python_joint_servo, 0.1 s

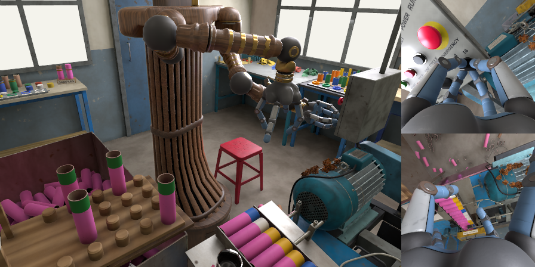R joints 55 106 -94 106 104 -81 40, 666 -285 1166, 1 0 -100, 98 17 1, 70, tips 0 -45 179, 146 0 157, 0 45 179, -144 0 160. L joints -51 75 124 115 31 -91 -22, 780 206 1059, 96 -27 0, -27 -96 0, 16, tips 0 19 179, 18 1 179, -1 -17 179, -17 -1 178. Torso joints 400. Base. Camera 997 -1172 1598, -55 70 -45, 78 62 1
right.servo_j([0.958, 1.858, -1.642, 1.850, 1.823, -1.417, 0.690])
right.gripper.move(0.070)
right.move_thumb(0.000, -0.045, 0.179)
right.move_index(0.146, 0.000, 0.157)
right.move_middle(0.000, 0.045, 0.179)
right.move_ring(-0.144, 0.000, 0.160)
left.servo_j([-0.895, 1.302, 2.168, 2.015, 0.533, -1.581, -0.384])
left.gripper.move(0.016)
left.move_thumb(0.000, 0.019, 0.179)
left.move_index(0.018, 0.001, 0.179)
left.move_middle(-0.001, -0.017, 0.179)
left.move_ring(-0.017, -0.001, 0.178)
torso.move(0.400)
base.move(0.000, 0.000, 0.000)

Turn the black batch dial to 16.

right.servo_j([0.959, 1.858, -1.643, 1.852, 1.822, -1.416, 0.691])
right.move_thumb(0.000, -0.044, 0.179)
right.move_middle(0.000, 0.045, 0.178)
right.move_ring(-0.147, 0.000, 0.156)
left.servo_j([-0.917, 1.273, 2.148, 2.017, 0.552, -1.560, -0.466])
left.gripper.move(0.000)
left.move_thumb(0.000, -0.004, 0.163)
left.move_index(-0.016, 0.000, 0.154)
left.move_middle(0.000, 0.018, 0.153)
left.move_ring(0.016, 0.000, 0.153)
